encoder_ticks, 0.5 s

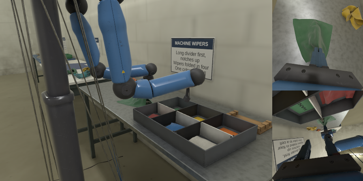R joints 19 -2 101 66 -97 -83, 460 -132 216, 24 88 -42, -96 26 0, 48. L joints -22 6 87 -37 -98 -76, 476 195 107, 14 58 -80, 99 -11 10, 2. Torso joints 815. Base. Camera -255 -911 512, 49 82 -29, 85 -53 -5
2263,2028,3196,2800,944,1100,48,1792,2118,3042,1629,931,1187,2,815,0,0,2048

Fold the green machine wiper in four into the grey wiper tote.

2219,2015,3204,2800,990,1116,48,1809,2081,3253,1661,904,1076,0,815,0,0,2048
